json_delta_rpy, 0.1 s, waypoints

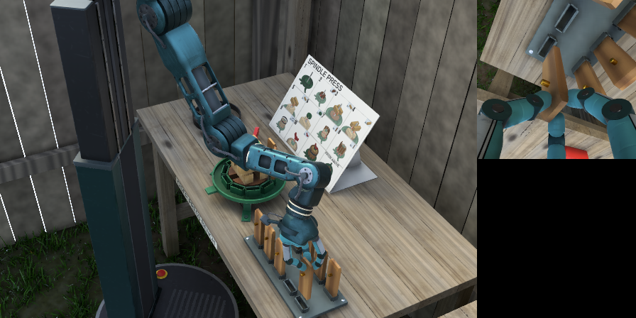R 490 -264 177, 27 -3 -96, 74 65 19, 17, tips 0 -15 153, 15 9 154, -15 9 154. Base. Camera 506 -1269 1302, -15 76 -63, 98 19 1

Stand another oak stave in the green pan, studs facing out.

{"arm": {"position": {"x": -30.3, "y": 86.5, "z": 72.0}, "rotation": {"roll": -2.1, "pitch": -3.2, "yaw": 23.5}, "grip": 0.01, "thumb": {"thumb_x": 0.0, "thumb_y": 14.4, "thumb_z": -7.4}, "index": {"index_x": -7.2, "index_y": -4.6, "index_z": -3.7}, "middle": {"middle_x": 7.4, "middle_y": -4.7, "middle_z": -3.7}}, "base": {"forward": -0.2, "left": 0.0, "turn_left": 0.0}}
